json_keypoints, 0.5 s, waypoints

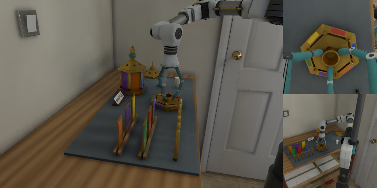R 383 -432 52, 1 2 -100, -13 99 2, 45, tips 0 -27 199, 26 16 199, -25 15 199. Base. Camera 915 326 441, -42 -82 -38, -89 45 2
{"arm": {"points": [381.8, -434.5, 172.4, 387.6, -464.0, 51.8, 379.0, -400.0, 53.0], "thumb": [0.0, -26.8, 198.9], "index": [25.6, 15.6, 199.0], "middle": [-25.1, 15.2, 199.5]}, "base": [0.0, 0.0, 0.000]}

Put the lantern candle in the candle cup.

{"arm": {"points": [335.7, -476.0, 205.8, 342.5, -512.8, 85.0, 332.0, -434.2, 86.6], "thumb": [0.0, -36.4, 199.0], "index": [31.0, 18.5, 199.2], "middle": [-30.9, 18.1, 199.5]}, "base": [0.1, -0.1, 0.001]}
